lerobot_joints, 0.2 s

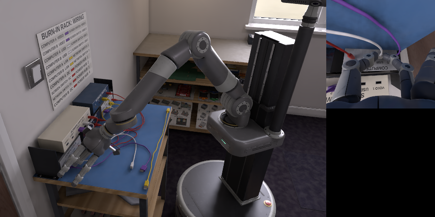R joints 8 34 21 96 -86 34 -5, 812 14 36, 66 -24 -71, 40 91 7, 8, tips 0 -17 175, 30 126 156, 0 14 176, -30 126 155. Torso joints 534. Base. Camera 813 855 756, -34 -78 -52, -92 38 3
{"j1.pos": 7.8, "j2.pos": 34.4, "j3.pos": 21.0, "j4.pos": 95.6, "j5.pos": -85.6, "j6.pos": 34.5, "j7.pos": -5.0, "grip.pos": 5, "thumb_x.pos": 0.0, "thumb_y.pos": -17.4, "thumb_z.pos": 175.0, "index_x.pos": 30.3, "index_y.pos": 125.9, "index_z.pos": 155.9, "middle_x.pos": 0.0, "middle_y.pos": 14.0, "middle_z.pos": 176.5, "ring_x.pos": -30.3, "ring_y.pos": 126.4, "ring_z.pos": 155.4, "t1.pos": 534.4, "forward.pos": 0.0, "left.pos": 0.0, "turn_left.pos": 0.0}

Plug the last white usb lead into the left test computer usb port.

{"j1.pos": 7.9, "j2.pos": 36.1, "j3.pos": 20.8, "j4.pos": 93.0, "j5.pos": -85.2, "j6.pos": 35.1, "j7.pos": -6.4, "grip.pos": 0, "thumb_x.pos": 0.0, "thumb_y.pos": 18.3, "thumb_z.pos": 154.4, "index_x.pos": 30.3, "index_y.pos": 125.8, "index_z.pos": 156.0, "middle_x.pos": 0.0, "middle_y.pos": -34.8, "middle_z.pos": 142.2, "ring_x.pos": -30.3, "ring_y.pos": 126.4, "ring_z.pos": 155.5, "t1.pos": 534.3, "forward.pos": 0.3, "left.pos": 0.0, "turn_left.pos": 0.0}
